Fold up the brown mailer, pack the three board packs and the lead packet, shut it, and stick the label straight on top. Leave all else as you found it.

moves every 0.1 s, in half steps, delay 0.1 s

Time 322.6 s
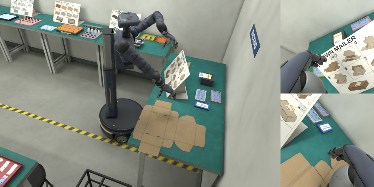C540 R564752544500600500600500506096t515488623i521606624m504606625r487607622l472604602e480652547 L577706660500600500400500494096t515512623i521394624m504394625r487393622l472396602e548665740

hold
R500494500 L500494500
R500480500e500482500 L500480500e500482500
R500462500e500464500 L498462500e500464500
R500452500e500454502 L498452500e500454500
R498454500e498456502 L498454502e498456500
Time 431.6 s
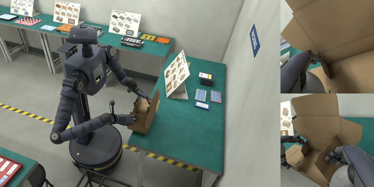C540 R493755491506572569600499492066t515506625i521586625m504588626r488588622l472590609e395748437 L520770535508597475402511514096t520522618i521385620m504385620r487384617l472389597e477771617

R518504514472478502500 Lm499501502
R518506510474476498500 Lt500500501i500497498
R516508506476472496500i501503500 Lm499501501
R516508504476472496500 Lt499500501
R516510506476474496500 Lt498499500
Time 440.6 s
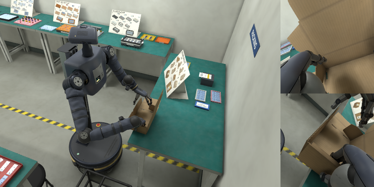C540 R509783486501600500529500596004t518538623i521557625m504557624r488557621l473556608e431746439 L517764531511596473403517519096t516517620i521397625m504391623r488392621l472395602e478771613

Rt499509498i500495499m500499500 L470494476496508488500t499491504i500501500m500504502r500506500
Rt499508498 L470494476496508488500t499493503i500500499m500506501r500505500l500503502
Rm500499500l500499500 L464498464494510488500t500492501m500505500r500505500l500503502e492504492
Rt500508497i500496498 L459504450494510490500i501501498m500508500r500506500l500504502e488506482
L455512440494510490500t500496500i501503498r500505500l500504502e480508474
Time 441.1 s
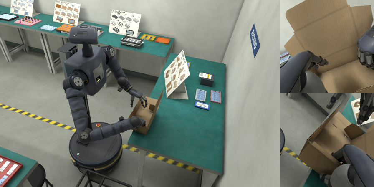C540 R509784486501600499529500596005t517537624i521557625m504557624r488557621l473556609e431746439 L508762522520592467408529525088t515504625i520405627m504398625r488401621l472401605e475772610

Rt500507498i500496499 L451516433492512490500t500495500i500495499m500508500r500506500l500505502e476510470
L449518429492512490500t500495500i500490499r500506500l500503501e478510466
Rt500507498m500499500l500499500 L453520424492510490500t500495500m500505500r500506500l500502501e480506460
L463528424494508490500t500496500m500505500r500504500l500504502e482502460
L471534430496508492500t500499500m500501500r500498500l500501500e484502464
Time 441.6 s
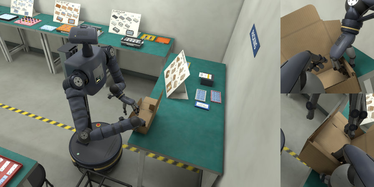C540 R509784486500600499529500596005t517537623i521558625m504557625r488557621l473555609e431746439 L495767503525588459414540532080t515497624i521397625m504408625r488410621l472406607e469774600

L482526452t500495500i503504501m500501500r500497500e490502478
Rt499506498 L490518474t500498500i509508502m501503500r500502500l500502501e498498488
Li512514504
Li509514504
Li507512504
